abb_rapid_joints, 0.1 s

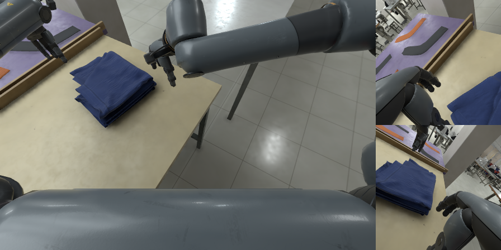R joints 91 49 -86 123 57 -59 70, 503 76 191, -1 0 -100, 82 57 0, 82, tips 16 -3 124, 28 95 125, 6 96 125, -17 96 121. L joints 53 70 -50 73 65 -77 60, 649 502 138, -19 -18 -97, -66 -70 26, 80, tips 16 2 124, 28 -94 125, 6 -95 125, -17 -95 121. Torso joints 627. Base. Head 0 62. Camera 115 0 563, 47 0 -88, 0 -100 0
T_ROB_R: MoveAbsJ [90.6,49.3,-86.2,122.6,57.0,-58.6,70.4], vmax, fine, tool0;
T_ROB_R: g_MoveTo 82.2;
T_ROB_R: Set_thumb [16.5,-2.8,123.8];
T_ROB_R: Set_index [28.0,95.4,124.7];
T_ROB_R: Set_middle [5.6,96.3,124.9];
T_ROB_R: Set_ring [-17.0,95.7,121.2];
T_ROB_L: MoveAbsJ [53.1,70.4,-50.2,72.6,65.0,-77.2,60.3], vmax, fine, tool0;
T_ROB_L: g_MoveTo 79.9;
T_ROB_L: Set_thumb [16.3,2.0,123.7];
T_ROB_L: Set_index [27.9,-94.4,124.9];
T_ROB_L: Set_middle [5.6,-94.5,124.8];
T_ROB_L: Set_ring [-16.9,-95.0,121.2];
Set_torso [627.0];
Set_base [0.0,0.0,0.0];
Set_head [0.0,62.0];

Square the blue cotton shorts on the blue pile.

T_ROB_R: MoveAbsJ [90.6,49.5,-86.1,122.8,57.1,-58.8,70.6], vmax, fine, tool0;
T_ROB_R: g_MoveTo 83.0;
T_ROB_R: Set_thumb [16.6,-2.9,123.7];
T_ROB_R: Set_index [27.7,95.7,124.7];
T_ROB_R: Set_middle [5.6,97.4,124.9];
T_ROB_R: Set_ring [-16.7,95.9,121.2];
T_ROB_L: MoveAbsJ [52.6,71.1,-49.8,73.6,65.3,-77.0,60.1], vmax, fine, tool0;
T_ROB_L: g_MoveTo 80.8;
T_ROB_L: Set_thumb [16.9,2.9,123.7];
T_ROB_L: Set_index [28.1,-94.6,124.9];
T_ROB_L: Set_middle [5.6,-96.1,124.8];
T_ROB_L: Set_ring [-17.0,-96.1,121.2];
